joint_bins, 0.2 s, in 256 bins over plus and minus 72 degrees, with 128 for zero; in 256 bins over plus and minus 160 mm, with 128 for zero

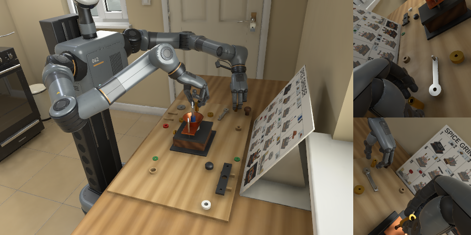R joints 63 49 -47 114 59 -78 41, 589 -28 153, 1 2 -100, 86 50 2, 7, tips 17 34 123, 24 57 125, 6 58 124, -14 42 56. L joints 60 62 -52 87 99 -60 -29, 658 203 47, 0 -1 -100, -50 86 -1, 30, tips 17 -24 123, 26 -71 125, 6 -70 125, -13 -40 66. Torso joints 583. Base. Camera 1003 -778 610, -48 71 -52, 85 53 -7

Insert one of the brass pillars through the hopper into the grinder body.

124 128 126 129 124 131 129 0 128 128 128 128 128 128 128 128 128 128 128 128 128 128 128 128 128 128 128 73 128 129 128 128 129 128 128 128 128 128 128 128 128 128 128 128
